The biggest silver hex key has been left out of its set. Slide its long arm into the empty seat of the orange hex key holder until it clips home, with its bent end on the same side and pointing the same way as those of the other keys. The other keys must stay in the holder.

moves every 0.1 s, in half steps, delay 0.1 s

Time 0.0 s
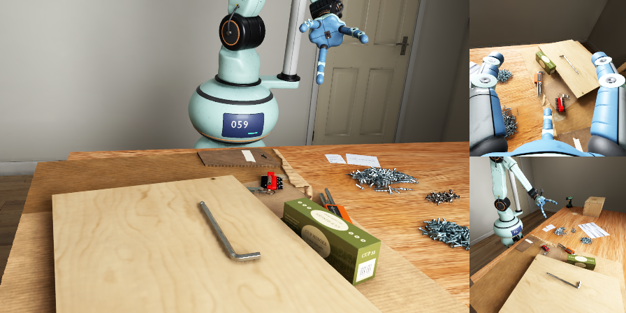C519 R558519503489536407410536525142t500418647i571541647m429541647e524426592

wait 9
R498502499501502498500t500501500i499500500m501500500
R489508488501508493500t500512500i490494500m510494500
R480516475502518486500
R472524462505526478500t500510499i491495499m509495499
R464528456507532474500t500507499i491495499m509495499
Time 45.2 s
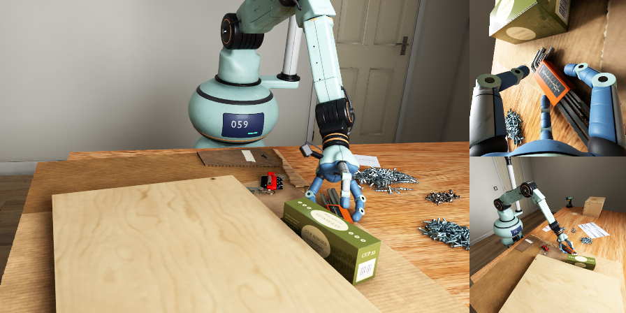C519 R560596444496563423500577563066t500458646i537517646m464516646e542483535

Ri503510501m495512502
Ri503510501m494513502
Ri503511501m494514501
R499508504m494515501
R501498508i503511500m494515501
R502484513m494515501
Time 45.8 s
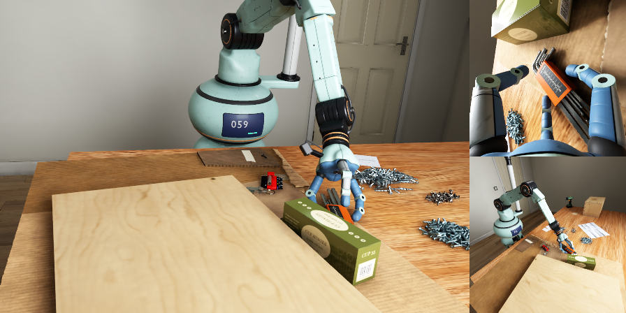C519 R560594444496563423500578563070t500457646i537523647m462521647e542482535

R501464520
R502442525i500499500m500501500
R503424534i499494500m504492499
R502418541i498493500m504490499
R501414545i498495500
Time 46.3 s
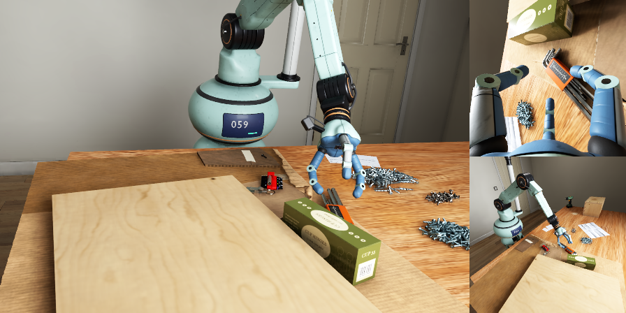C519 R561578452496563423500577563074t500457646i539524647m461525647e540466543

R499418547
R500432543
R499450531m501499500
R501474514
hold
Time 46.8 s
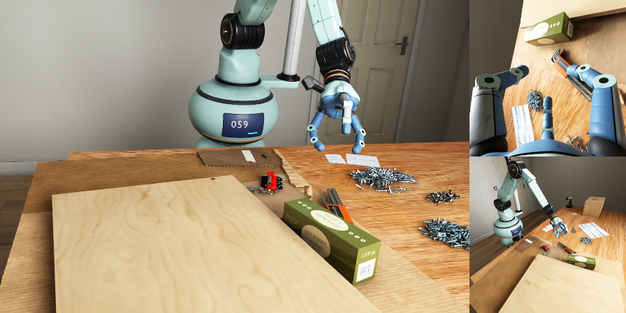C519 R561562462496564423500577564070t500457646i537522647m462522646e537451554

hold
hold
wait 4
R499500502
hold
hold
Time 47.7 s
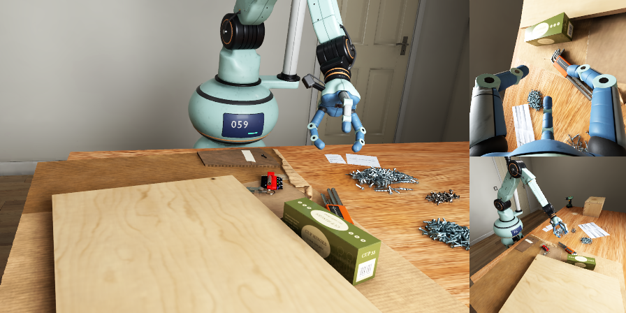C519 R561562462496564423500577564070t500457646i537522647m463522646e537451554

hold
hold
hold
hold
hold
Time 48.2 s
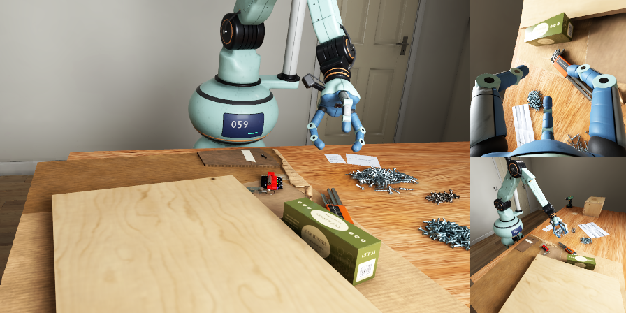C519 R561562462496564423500577564070t500457646i537522647m463522646e537451554

done
